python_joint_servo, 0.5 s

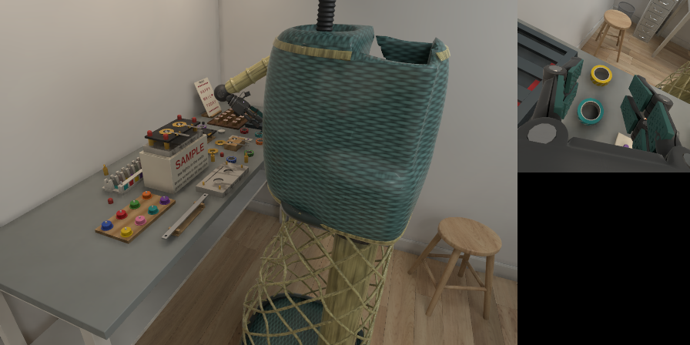R joints 101 66 48 94 -78 -114 9, 504 -597 943, -81 -22 -55, -26 97 0, 62. Torso joints 753. Base. Camera -203 945 1575, 36 -79 -49, -91 -42 2
arm.servo_j([1.769, 1.155, 0.834, 1.637, -1.358, -1.992, 0.158])
arm.gripper.move(0.062)
torso.move(0.753)
base.move(0.000, 0.000, 0.000)

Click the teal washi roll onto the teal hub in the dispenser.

arm.servo_j([1.794, 1.121, 0.772, 1.614, -1.340, -1.966, 0.135])
torso.move(0.751)
